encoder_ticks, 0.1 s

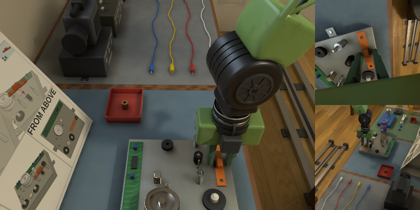R joints -12 36 117 0 28 -79, 740 141 39, 0 0 -100, -100 0 0, 28. Torso joints 531. Base. Camera 851 473 540, 3 -70 -71, -100 -3 -1
1915,2452,3375,2053,2364,1150,28,531,0,0,2048

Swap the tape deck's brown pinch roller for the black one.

1915,2452,3375,2053,2364,1150,0,531,0,0,2048
